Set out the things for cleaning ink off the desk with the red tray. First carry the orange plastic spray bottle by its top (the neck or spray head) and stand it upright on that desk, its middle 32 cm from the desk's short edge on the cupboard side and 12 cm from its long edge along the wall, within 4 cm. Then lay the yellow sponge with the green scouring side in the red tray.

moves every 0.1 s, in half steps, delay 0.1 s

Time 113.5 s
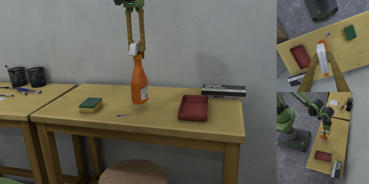C519 R497539477500600500411500545023e423417365

R559496582
R563494589
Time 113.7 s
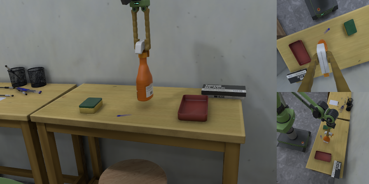C519 R502539485500600499411500545023e428420371

R562494591
R562496591
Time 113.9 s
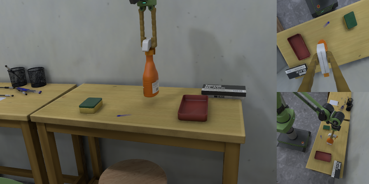C519 R509539495499600499411500545023e433424379

R559508582
R551522572
